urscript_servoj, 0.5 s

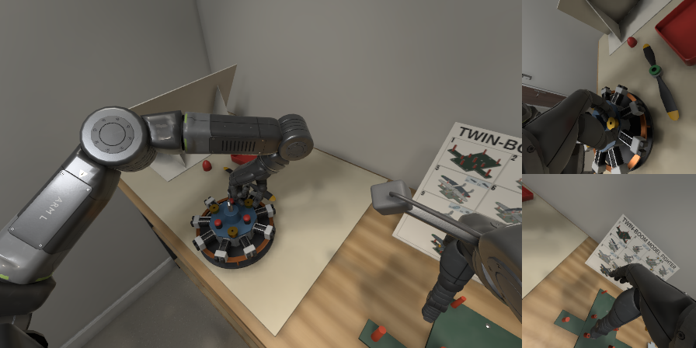R joints 114 50 -67 103 -103 98 -131, 528 -232 1074, 0 0 -100, 100 0 0, 96, tips 15 -12 123, 21 106 124, 4 106 125, -13 107 122, -28 104 102. L joints 127 6 -129 60 124 -115 145, 531 152 939, -22 -8 -97, 36 -93 0, 19, tips 15 -29 124, 23 -63 125, 7 -63 125, -10 -40 63, -21 -39 57. Torso joints 178. Base. Camera 282 -162 1398, 51 53 -68, 67 -74 -8
servoj([1.9878, 0.8646, -1.1616, 1.7936, -1.8005, 1.7191, -2.2824]) # right
rq_move(0) # right
set_thumb([0.015, -0.012, 0.123]) # right
set_index([0.021, 0.106, 0.124]) # right
set_middle([0.004, 0.106, 0.125]) # right
set_ring([-0.013, 0.107, 0.122]) # right
set_little([-0.028, 0.104, 0.102]) # right
servoj([2.2184, 0.1114, -2.2474, 1.0516, 2.1556, -2.0130, 2.5270]) # left
rq_move(206) # left
set_thumb([0.015, -0.029, 0.124]) # left
set_index([0.023, -0.063, 0.125]) # left
set_middle([0.007, -0.063, 0.125]) # left
set_ring([-0.010, -0.040, 0.063]) # left
set_little([-0.021, -0.039, 0.057]) # left
set_torso([0.178])
set_base([0.000, 0.000, 0.0000])

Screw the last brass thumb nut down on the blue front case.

servoj([1.9816, 0.8639, -1.1649, 1.7931, -1.8038, 1.7146, -2.2819]) # right
servoj([2.3251, 0.2066, -2.1915, 1.4432, 1.8177, -1.7524, 2.0618]) # left
rq_move(247) # left
set_thumb([0.015, -0.039, 0.122]) # left
set_index([0.023, -0.058, 0.124]) # left
set_middle([0.006, -0.058, 0.124]) # left
set_ring([-0.010, -0.041, 0.057]) # left
set_little([-0.020, -0.041, 0.053]) # left
set_torso([0.180])
set_base([0.000, 0.000, 0.0002])
